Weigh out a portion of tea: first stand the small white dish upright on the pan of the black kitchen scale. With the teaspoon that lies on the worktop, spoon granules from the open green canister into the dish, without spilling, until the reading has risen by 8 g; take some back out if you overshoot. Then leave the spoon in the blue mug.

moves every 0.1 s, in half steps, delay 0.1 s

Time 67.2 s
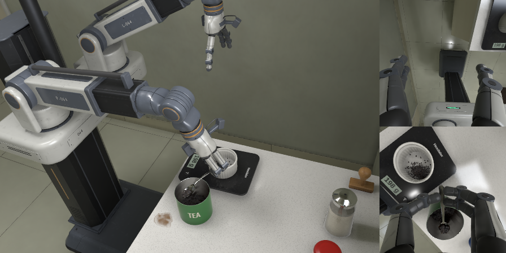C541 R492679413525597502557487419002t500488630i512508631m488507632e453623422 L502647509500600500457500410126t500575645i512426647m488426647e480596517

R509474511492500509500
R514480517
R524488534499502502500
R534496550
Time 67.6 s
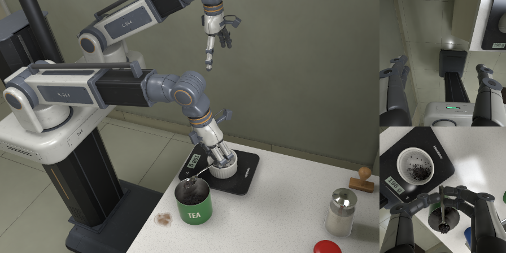C541 R495675416519598498557487419002t500488630i512508631m488507632e460618426 L502646509500600500457500410126t500575645i512426647m488426647e480596517

R546500566
R551502575501502498500
R553504580503502497500
R553504577504502495500
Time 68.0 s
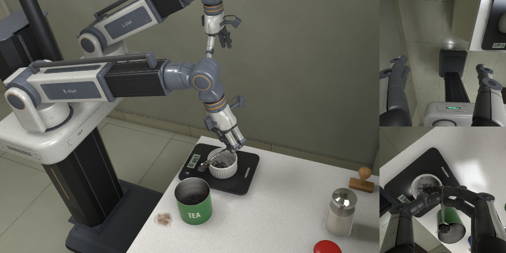C541 R506675430519598497556487418002t500488630i512508631m488507632e469618437 L502647509500600500457500410126t500575645i512426647m488426647e480596517

R548506570507502492500
R537506561509502487500
R526504546511502484500
R515500531514500480500
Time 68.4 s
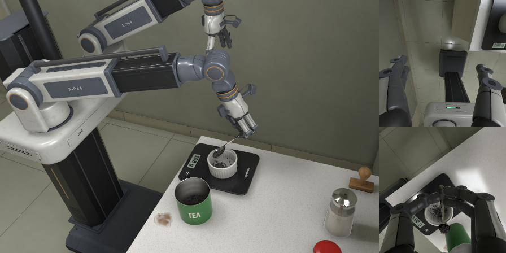C541 R516677444526597502554487417002t500488630i512508631m488507632e475620448 L502647509500600500457500410126t500575645i512426647m488426647e480596517

R505496515516500475500
R495492503519500469500
R485488493523500467500
R481486489524500465500
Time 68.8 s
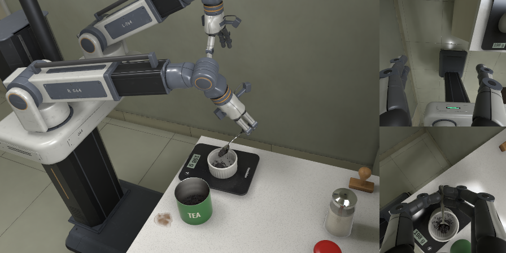C541 R517677447544589514551488415002t500488630i512508631m488507632e468624446 L502647509500600500457500410126t500575645i512426647m488426647e480596517

R481482489524500465500
R479478487523500464500
R478476486524500463500
R475476486526500464500
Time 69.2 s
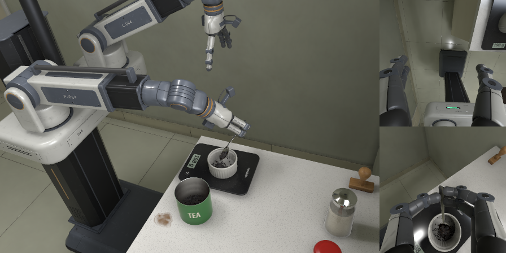C541 R514672445565571528548490413002t500488630i512508631m488507631e452629438 L502646509500600500457500410126t500575645i512426647m488426647e480596517

R476478485523498467500
R478484486520498470500
R482488490516500475500
R485492493511500484500
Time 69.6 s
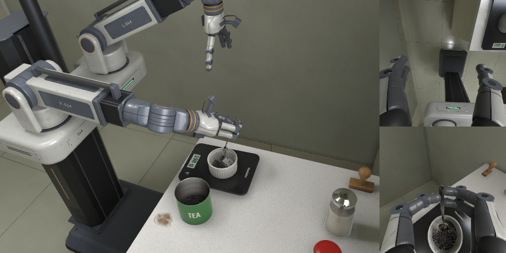C541 R509668442579548538547493412002t500488630i512508631m488507631e440637431 L502646509500600500457500410126t500575645i512426647m488426647e480596517

R493496496507500492500
R497496500503500497500
hold
hold
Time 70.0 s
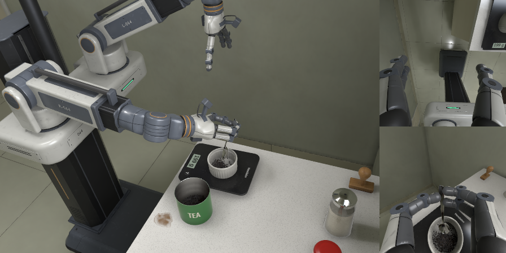C541 R508667441582542540546494411002t500488630i512508631m488507631e436640429 L502646509500600500457500410126t500575645i512426647m488426647e480596517

hold
hold
R497480497i500496497m500498499
R495460493501502498500
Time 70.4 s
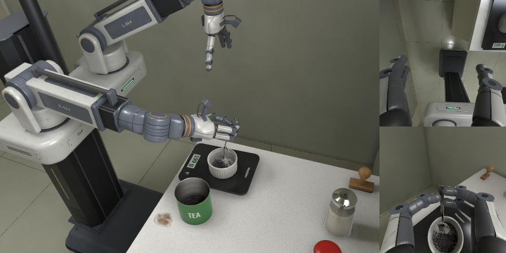C541 R508667441582542540546494411002t500488631i512508631m488507631e436640429 L502646509500600500457500410126t500575645i512426647m488426647e480596517

R492444488504504498500
R486438480504504498500
R473442461505504497500
R459456444510506495500
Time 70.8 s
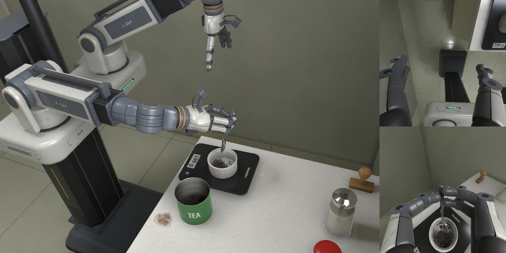C541 R506655438583540539544496410002t500488631i512507630m488506631e434633428 L502646509500600500457500410126t500575645i512426647m488426647e480596517

R448472429511508493500
R441482421511508493500i500497500m500499500
R440488420510506495500
R441492421508506494500
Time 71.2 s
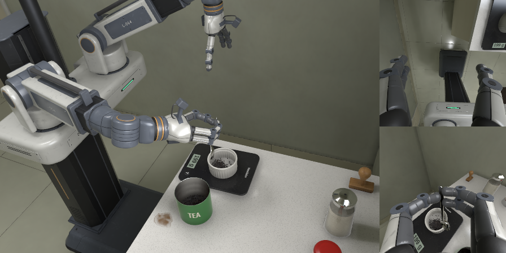C541 R495650422587534537539501408001t500488631i512507630m488506631e424630418 L502646509500600500457500410126t500575645i512426647m488426647e480596517

R449502433507506492500
R459514449505506494500
R474536469
R487558484
